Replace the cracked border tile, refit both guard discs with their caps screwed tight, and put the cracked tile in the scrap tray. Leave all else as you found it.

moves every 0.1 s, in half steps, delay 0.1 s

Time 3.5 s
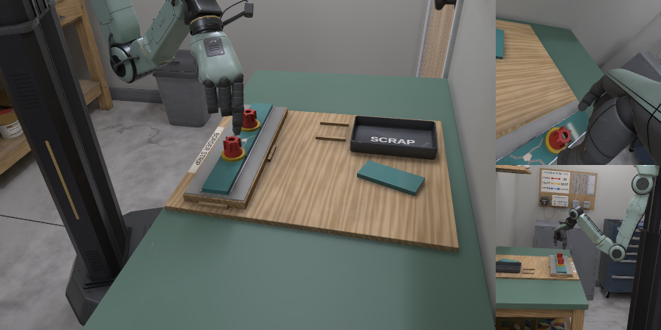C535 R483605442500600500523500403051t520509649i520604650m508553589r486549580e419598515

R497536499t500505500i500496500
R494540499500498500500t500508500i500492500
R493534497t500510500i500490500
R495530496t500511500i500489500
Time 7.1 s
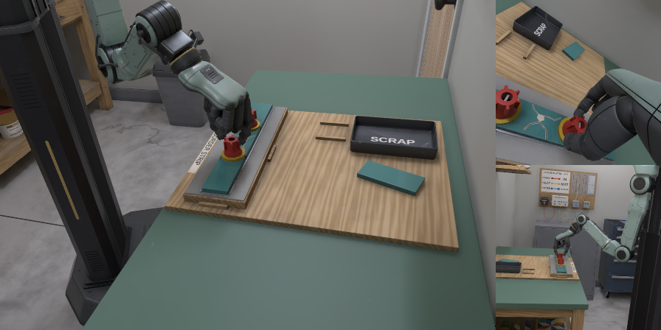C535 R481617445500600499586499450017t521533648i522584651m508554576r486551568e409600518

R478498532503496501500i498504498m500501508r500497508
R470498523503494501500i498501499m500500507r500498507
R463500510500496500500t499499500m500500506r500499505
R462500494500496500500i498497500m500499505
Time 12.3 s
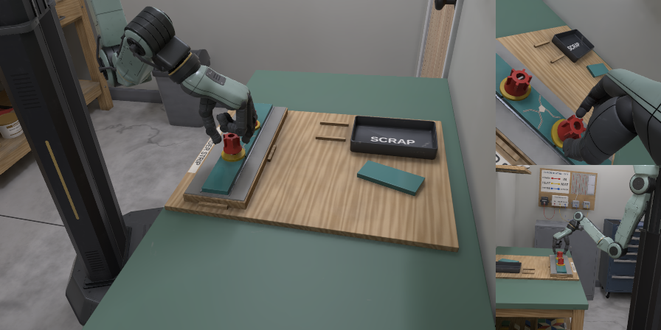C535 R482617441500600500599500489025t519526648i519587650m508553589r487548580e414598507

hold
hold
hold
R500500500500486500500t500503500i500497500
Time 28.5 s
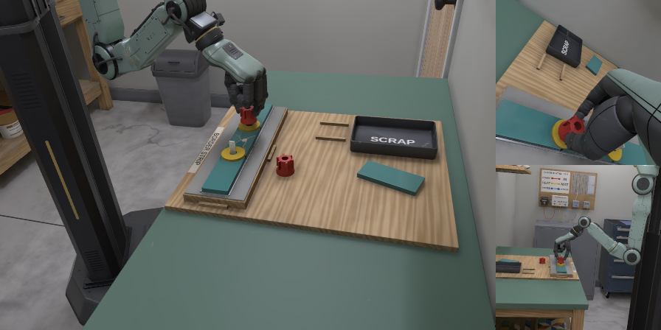C535 R491617471500600500585500447010t519536648i521576650m508553587r487549577e402601528

R500492500t502516496i503482495m500500496r500500497
R500490500t502511497i502487496m500500496r500500497
Rm500500496r500501497
R500498500t501511497i501488496m500500496r500501497
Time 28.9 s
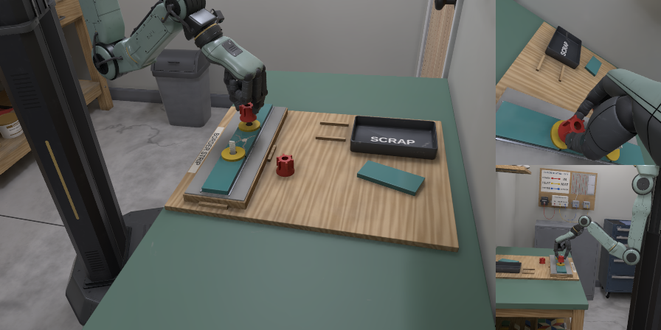C535 R491615472500600500585499447010t520535648i521576650m508553582r487549573e403601528

Rt501511497i501489497m500500496r500501497
Rt501512497m500500497r500501497
R500496500i502488497m500501497
R504478499500502500500r500501498
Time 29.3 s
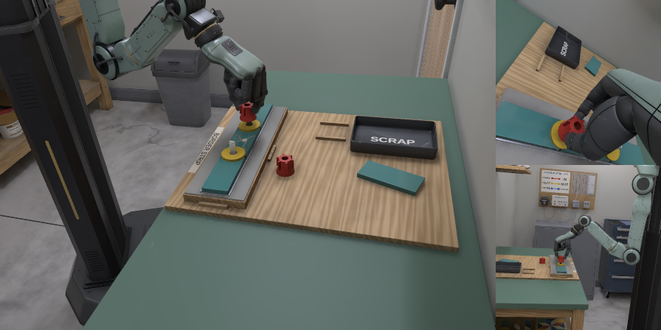C535 R491615472500600500585500447010t520535648i521576650m508553577r487550569e403601528

R514464495500508500500r500501499
R543480485500516500500
R575504476500524500500
R588526472500528500500t501514496i502485495
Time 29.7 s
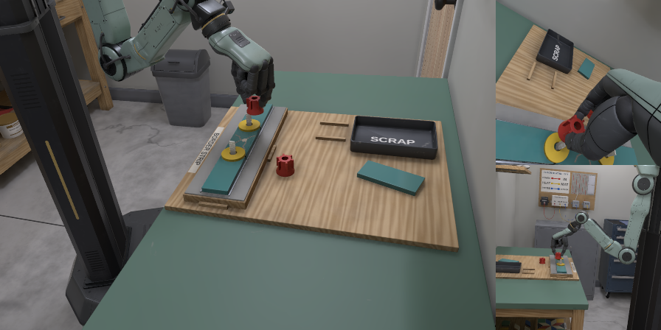C535 R498610469501600500580499440011t520535648i521576650m508554576r486551568e409601524

R585540472500526500500t502517495i503483494
R574552477499524498500t502520494i503480493
R560560481499522498500t503524492i504477492
R534556489499514498500t503527490i504474490
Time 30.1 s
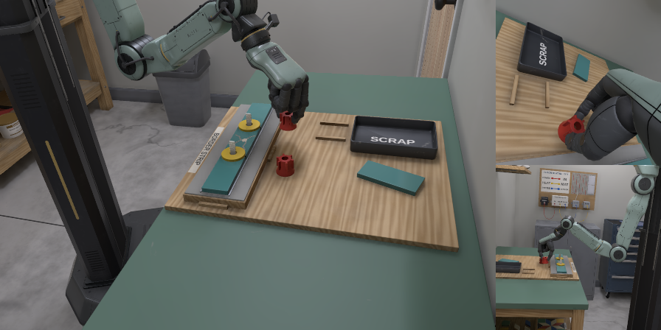C535 R515620464500600500566500425010t520535648i521575650m508554576r487551568e421598519

R512544497499506498500t503529490i505473490
R500530500499502498500t503528490i505472489
R500514500t503525492i504475491
R500506500t503517495i501482494m500501499r500501499
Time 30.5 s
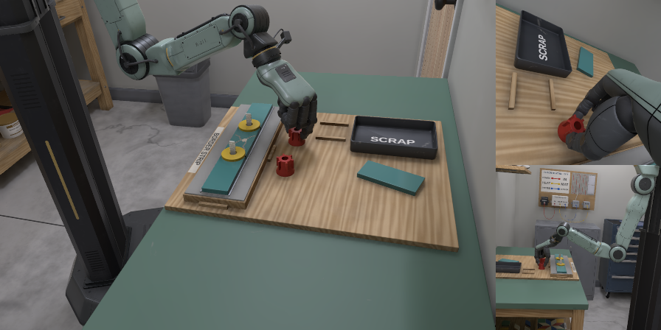C535 R518628463500600500562500422010t519536648i523576650m508554576r487551568e423598519

Rt503511498i500489497
hold
Rt502514496i501486496
Rt502512497i502489497
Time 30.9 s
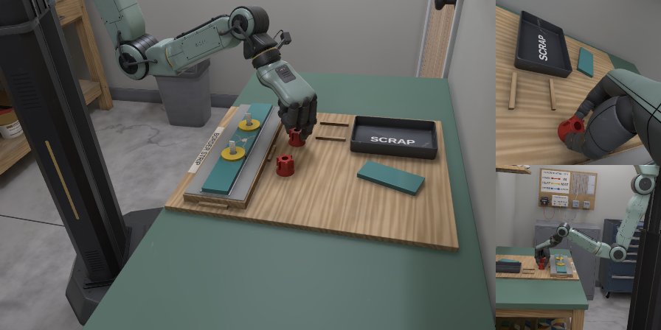C535 R519628462501600500563499422011t520535648i521576650m508555575r486552567e422598519

R498502501502500499500t501504499i501496499
Rt500499500i501500500
R499502498i500501500
Rt500499500
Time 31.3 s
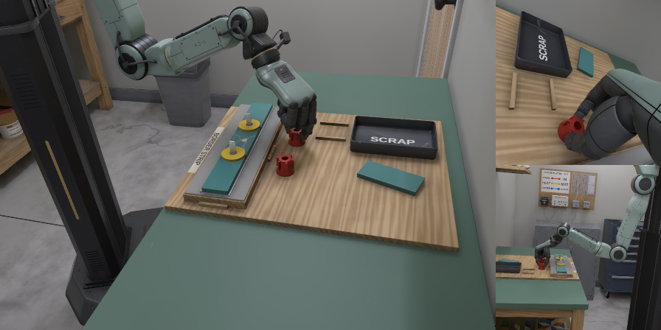C535 R518629463501600500563500422013t520534648i521577650m508555575r486552567e422598519

Rt500499500i500501500
R500498500t500497500i500502500
R500476500t500493500i499507499m500499504r500498504
R498454501497498499500t500490500i498510499m500499507r500498506
R492446506491488504500t500489500i499511500m500499507r500499506
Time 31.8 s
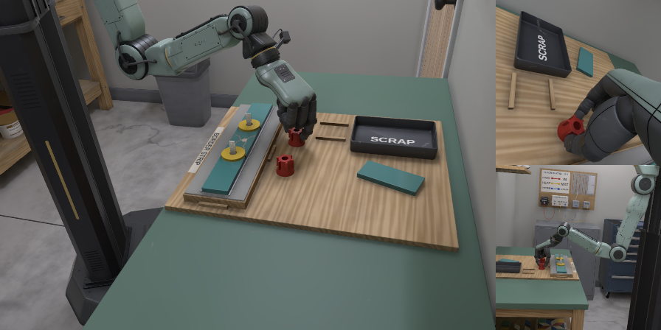C535 R518627462501600501563500422018t519531648i521581650m508554576r487552568e422598519

R482450512485478510500t500489500i499511500m500500507r500499507
R471460515482474512500t500490500i500510500m500500507r500499506
R465472516480474513500m500499506r500498505
R462482518482474512500r500499503
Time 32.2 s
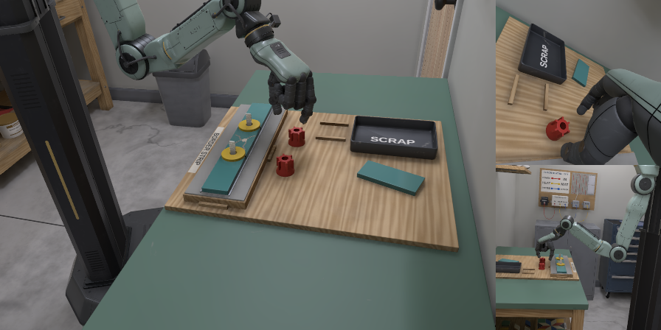C535 R514616464496599490573496432038t519517648i520595650m508553586r487549577e421598520

R459486518482472512500
R457492519480472513500m500500501
R456498520480474513500
R451504521482474512500
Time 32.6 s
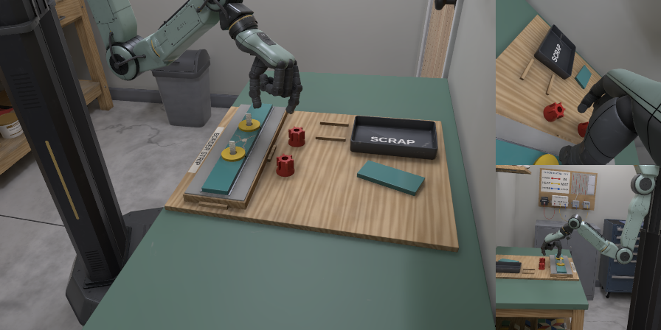C535 R505612467491596473586494450043t519514648i520598650m508552589r487548579e413600524

R451508521482474512500
R455512519483476511500
R461516517487482509500
R476512511492490506500
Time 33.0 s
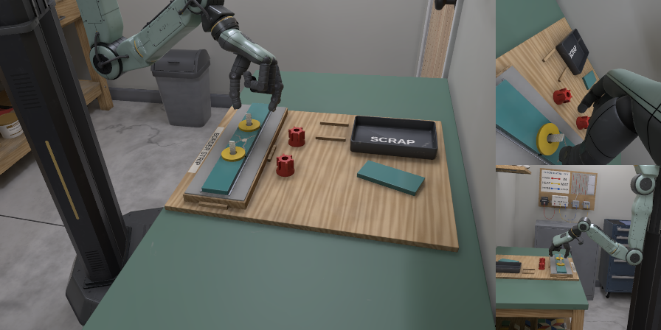C535 R494614471489590458595496468043t519514648i520598650m508552590r487548579e400601530

R492504503
hold
hold
R500518500
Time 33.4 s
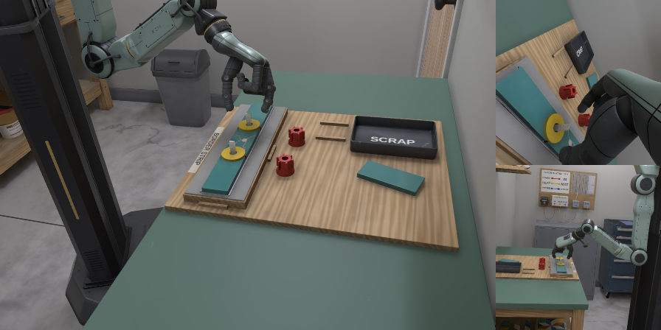C535 R491615472489588454596497473043t519514648i520598650m508552590r487548579e395601532

R500534500
R501536497502500499500
R502530496
R502526499
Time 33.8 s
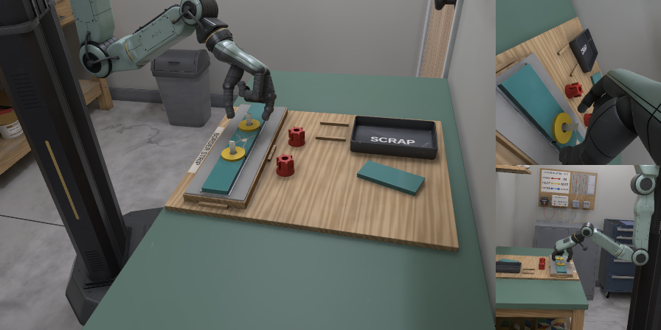C535 R491621472489588454596498473043t519514648i520598650m508552590r487548579e393601532

R500522500
R500516500
R498510501
R500504500500502500500
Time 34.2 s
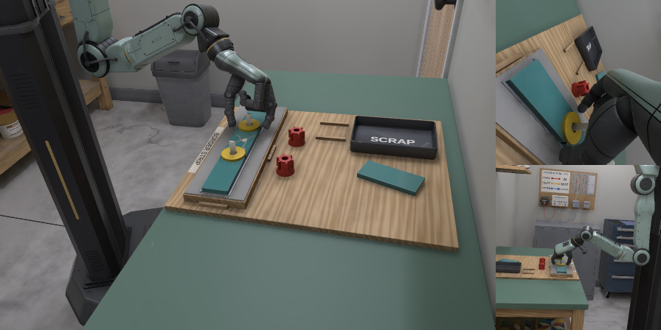C535 R492626472489588455596498473043t519514648i520598650m508552590r487548579e392600533

hold
hold
hold
Rt500504500i500496500
Rt500508500i500492500
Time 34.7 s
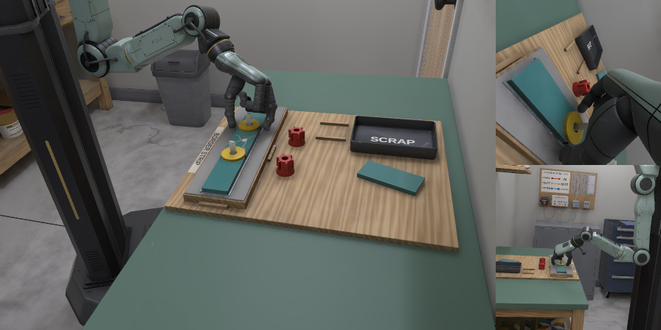C535 R491626472489588455596498472043t519514648i520598650m508552590r487548579e392600533

Rt500510500i500490500
Rt500502500i500498500
Rt500505500i500496500m500500497r500500498
Rt501509499i501492499m500499496r500500496
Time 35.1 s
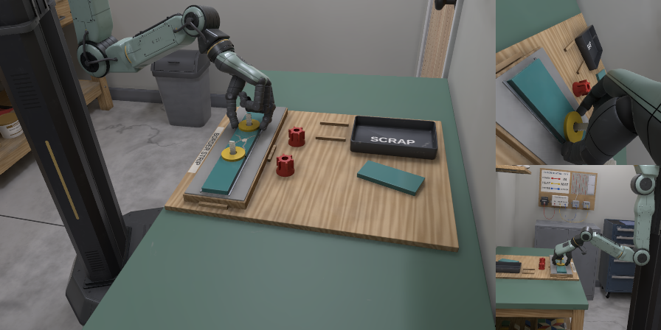C535 R491626472489588455596498472032t519521649i520591650m508552590r487548579e392600533

R500488500
R500468500t501511499i501490499m500500496r500500496
R503452501m500500496r500500497
R508446497i501490499m500500496r500500497
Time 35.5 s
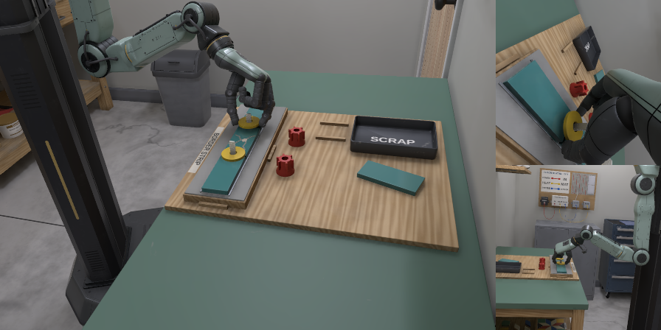C535 R491623472489588455596497472029t520523648i520589650m508552585r487549575e393601533

R532456490m500500496r500501497
R568478479m500500496r500501497
R592504472
R596524471m500501497r500501497
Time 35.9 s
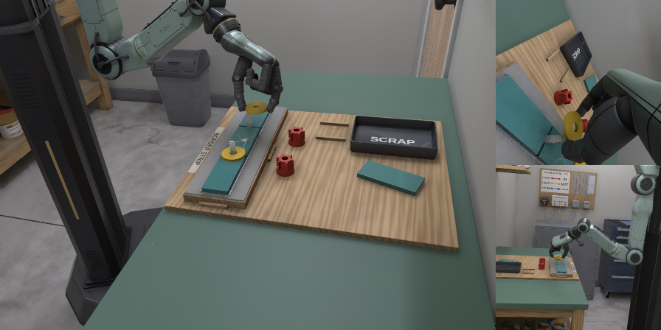C535 R499614470489588455596497472029t520523649i520588650m508552580r487549571e404601528

R581532474
R560530481
R537522490t500510498m500501499r500502499
hold
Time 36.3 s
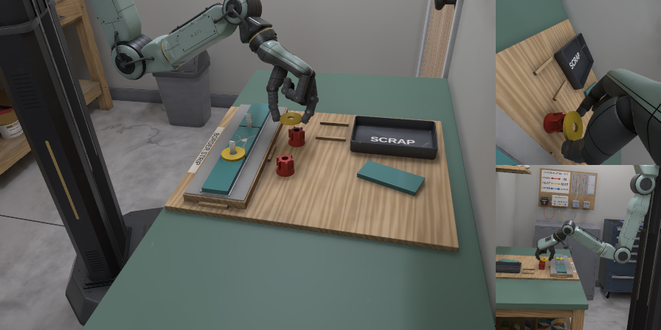C535 R517620464488588455596498471029t520523649i520588650m508553577r487550568e419599522

R502504499
hold
hold
R497514499
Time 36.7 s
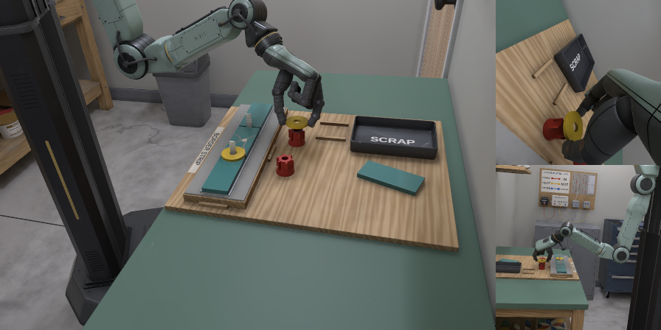C535 R519621463489588455596498472029t519523648i520588650m508554576r487552567e420599522

R496524498
R497520499503500501500
R500512500
hold
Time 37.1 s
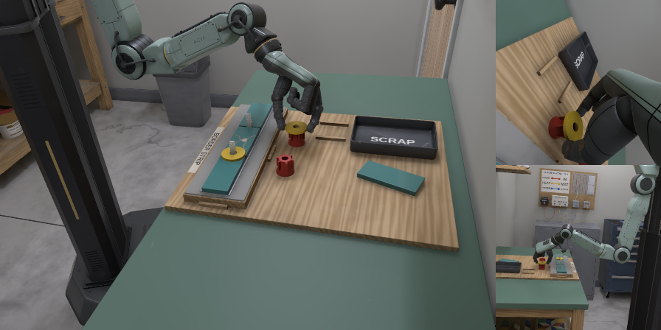C535 R518625463489589456596498472029t519523648i520588650m508554576r487552567e419599522

hold
hold
Rt501507499i501493499
R499500498502500499500t500502500i500498500
Rt500499500i500501500
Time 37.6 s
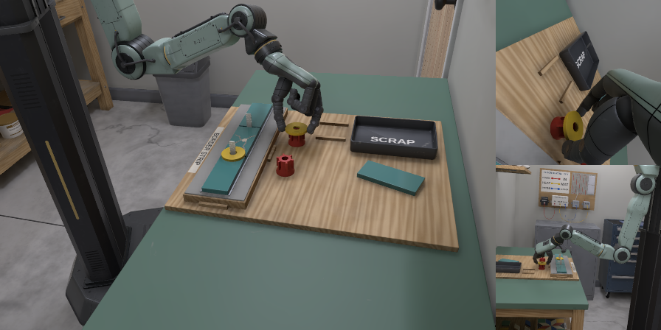C535 R519626463489589456596498472030t519523648i520589650m508554576r487552567e419599522

hold
Rt500499500i500501500
hold
Rt500497500i500503500
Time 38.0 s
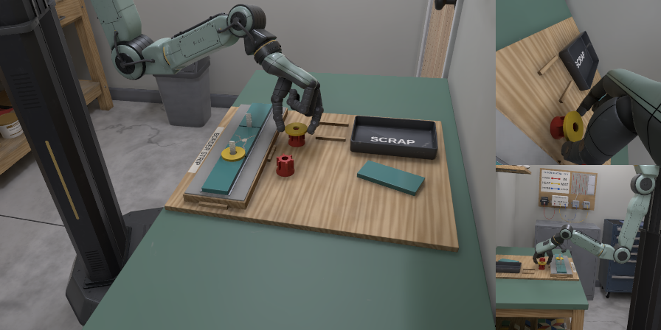C535 R518626463489589456596498472032t519521649i519590650m508554576r487552567e418599522

R500496500t500494500i500507500m500499504r500498503
R500480500t500493500i500507500m500499508r500497507
R497462499i500505500m500498509r500497508
R478452488m500500507r500498507
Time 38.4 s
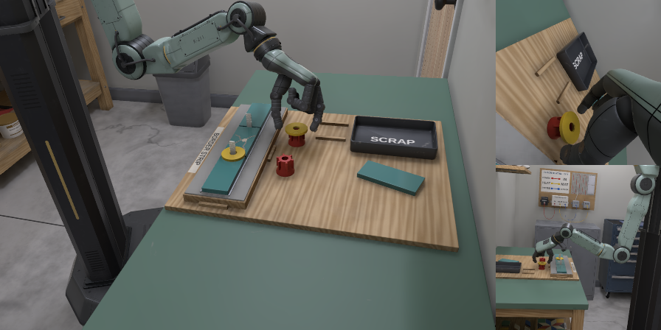C535 R518623463489589456596498472041t519515649i519597650m508553582r487549572e419599522

R456454474m500500505r500499505
R437468463498500501500m500501504
R425482457r500500502
R421490454498500501500m500500501
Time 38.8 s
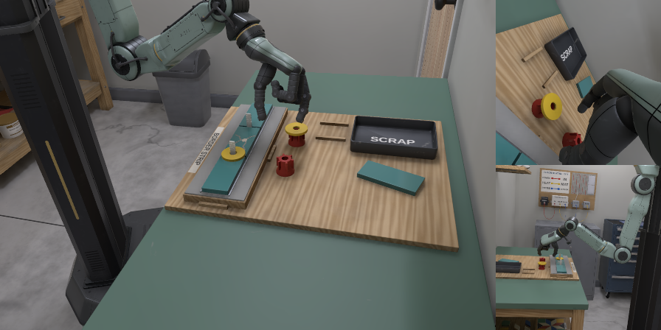C535 R508614457489589456596498472043t519513649i519598650m508553589r487548579e416600522

R421496454498500501500
R422504456
R425508457498500501500
R440508465
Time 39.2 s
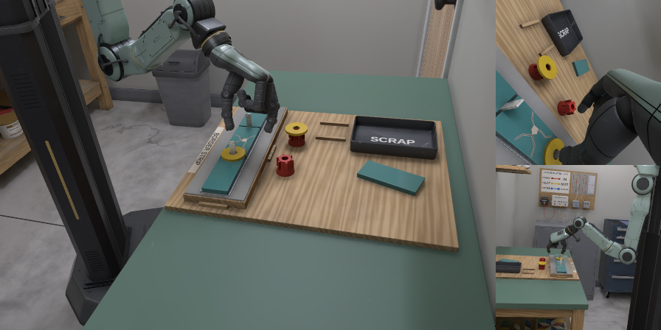C535 R490614447490589455596497473043t519513649i519598650m508552589r487548579e407601524

R459508475
R479504487
hold
hold
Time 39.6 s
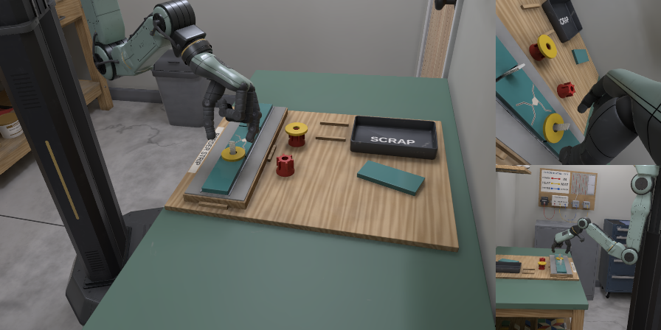C535 R482615442490589455596497473043t519513649i519598650m508552589r487548579e404601527

R500518500498500501500
R500534500
R501536502498502501500
R501532502
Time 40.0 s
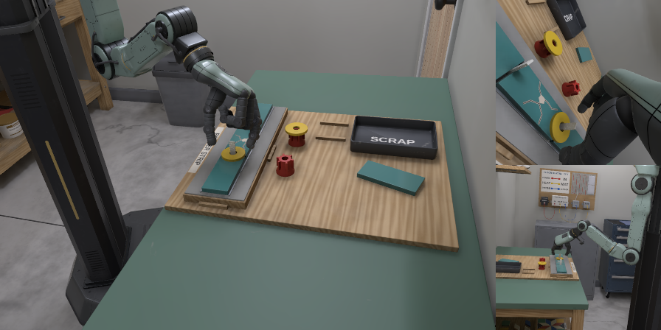C535 R482620442489588454596498472043t519513649i519598650m508552589r487548579e402601528

R499526503
R498522501
R500514500
R500510500
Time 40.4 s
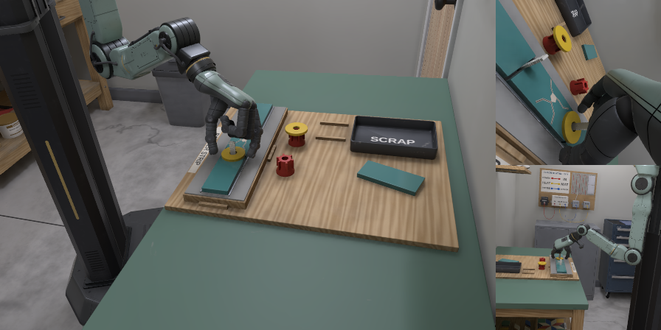C535 R482625442488588454596498472043t519513649i519598650m508552589r487548579e401601530

hold
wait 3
Rt500502500i500498500
Rt500506500i500495500
Rt500509500i500492500
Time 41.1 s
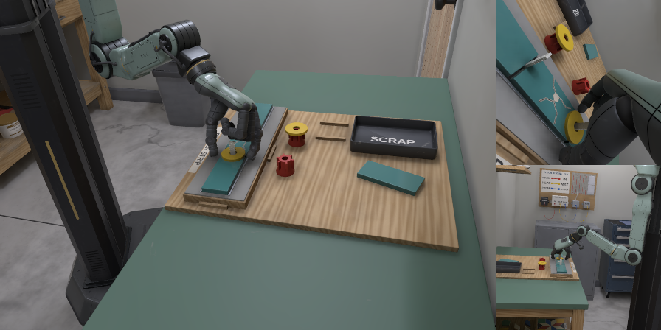C535 R482626442488588454596498472043t519514649i519598650m508552589r487548579e400601530

Rt500510500i500495500
Rt500504500i500495500
Rt500498500i500499500
Rt501501500i501495500
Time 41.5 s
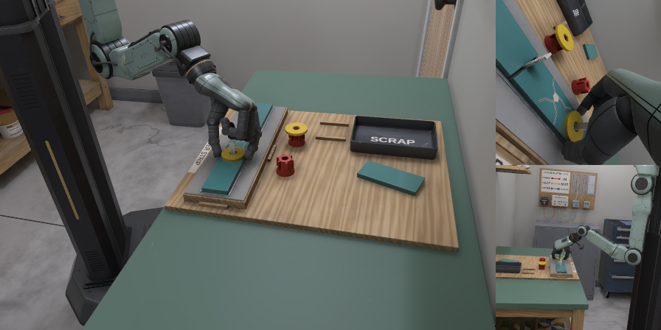C535 R482626442488588454596498472032t519521649i519592650m508552589r487548579e400601530

Rt501506499i501492499m500500497r500500497
R500496500t501510499i501490499m500500496r500500496
R498478501m500500496
R500460500t500510499i501489499m500500496r500500496
R506448498i501489498m500500496
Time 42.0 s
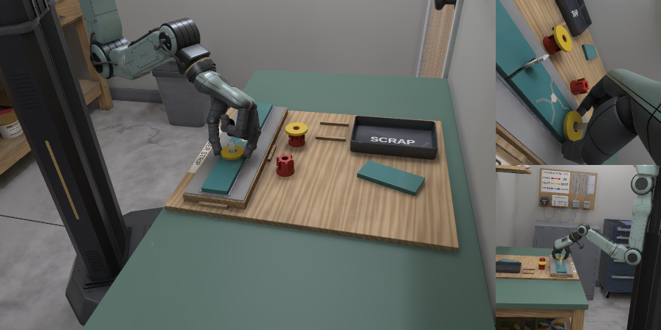C535 R482624442488588454596498472029t520523649i520589650m508552586r487548576e401601530

R517448496t500510498m500500496r500500497
R549466486t501511498m500500496r500501497
R581492477
R596516474m500500497r500501497
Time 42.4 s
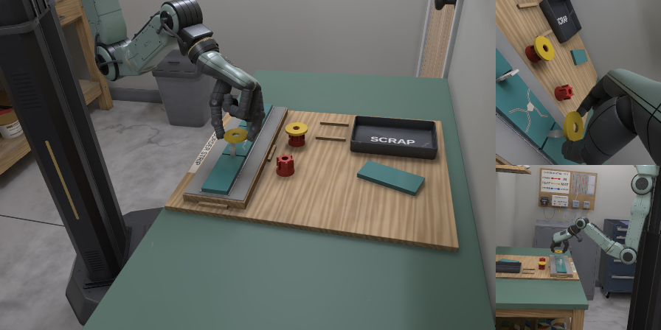C535 R487614441489588454596498472029t519523648i520588650m508553580r487548572e407601524

R594530475
R573532480m500501497r500501498
R549528486
R525518495r500502499
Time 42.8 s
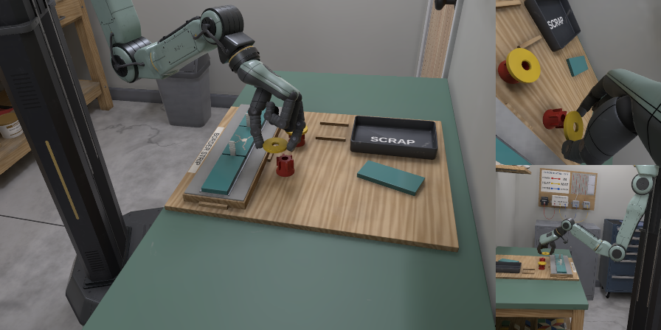C535 R507619435487588454596499472029t519523648i519588650m508553577r487550569e420598515

hold
hold
hold
R497514502
